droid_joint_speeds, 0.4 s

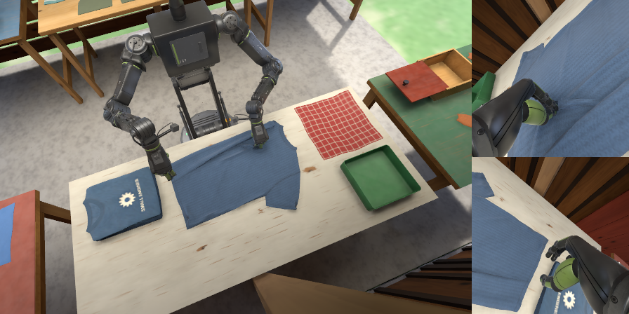R joints 71 36 -45 81 53 -96 30, 594 -257 253, -17 2 -98, 98 -2 -17, 37, tips 15 20 124, 24 73 125, 6 73 125, -10 40 66, -21 39 59. L joints 35 37 -50 101 23 -70 46, 517 175 17, 0 1 -100, -100 6 0, 0, tips 15 -43 124, 23 -46 124, 6 -50 125, -10 -43 56, -22 -42 51. Torso joints 443. Base. Camera 1057 -106 1138, -42 12 -90, 36 93 -4

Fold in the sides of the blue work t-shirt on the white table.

[0.00, 0.00, 0.00, 0.01, 0.00, 0.00, 0.00, 0.61, 0.000, 0.000, 0.000, 0.000, 0.000, 0.000, 0.000, 0.000, 0.000, 0.000, 0.000, 0.000, 0.000, 0.000, 0.000, 0.05, 0.00, 0.03, 0.05, 0.04, -0.09, 0.00, 0.99, 0.000, 0.000, 0.000, 0.000, 0.000, 0.000, 0.000, 0.000, 0.000, 0.000, 0.000, 0.000, 0.000, 0.000, 0.000, 0.000, 0.000, 0.000, 0.000]
